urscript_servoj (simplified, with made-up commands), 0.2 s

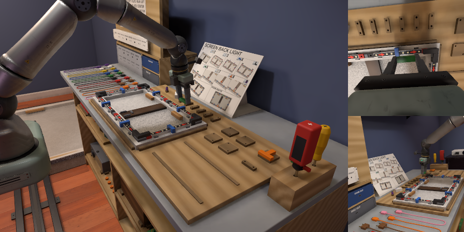R joints 3 42 0 79 0 50 -3, 683 -32 108, 16 0 -99, 0 -100 0, 50. Torso joints 453. Camera 133 -839 502, 47 76 -44, 85 -53 0
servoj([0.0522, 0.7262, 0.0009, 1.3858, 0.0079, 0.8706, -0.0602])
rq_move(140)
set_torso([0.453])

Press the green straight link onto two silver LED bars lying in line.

servoj([-0.0506, 0.7393, -0.0069, 1.3785, -0.0030, 0.8651, 0.0431])
rq_move(163)
